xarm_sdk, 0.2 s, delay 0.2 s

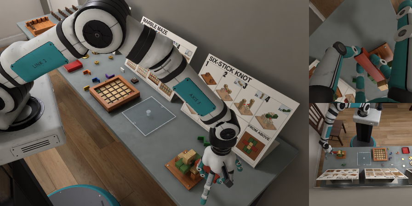R 581 -331 107, 3 -10 -99, -23 97 -10, 31, tips 0 -13 145, 96 -31 142, 17 22 146, -18 23 146, -89 -29 145. Base. Camera 210 -630 862, 31 66 -69, 91 -42 0
arm.set_servo_cartesian([581.4, -331.1, 107.0, -174.2, 0.1, -166.5])
arm.set_gripper_position(166)
arm.move_thumb(0.0, -13.5, 144.8)
arm.move_index(96.1, -31.2, 142.3)
arm.move_middle(16.7, 21.8, 145.8)
arm.move_ring(-18.1, 23.2, 145.7)
arm.move_little(-89.3, -29.2, 144.9)
base.move(0.0, 0.0, 0.0)

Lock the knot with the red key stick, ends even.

arm.set_servo_cartesian([581.4, -333.5, 85.8, -174.3, 0.1, -166.0])
arm.set_gripper_position(83)
arm.move_thumb(0.0, -11.9, 143.5)
arm.move_index(96.0, -31.1, 142.4)
arm.move_middle(6.7, 18.9, 141.9)
arm.move_ring(-7.1, 20.2, 141.8)
arm.move_little(-89.6, -28.9, 145.2)
base.move(0.0, -0.1, 0.0)
